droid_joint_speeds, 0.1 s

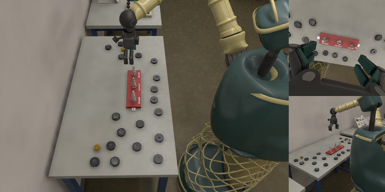R joints 151 35 35 110 -47 -70 43, 662 -213 297, 0 0 -100, 0 -100 0, 112. Torso joints 613. Base. Camera 509 769 1153, 5 -64 -77, -100 -8 1

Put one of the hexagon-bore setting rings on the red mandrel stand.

[-0.18, -0.17, 0.05, -0.02, 0.00, 0.18, 0.02, 0.36, -0.001, 0.000, 0.000, 0.00]
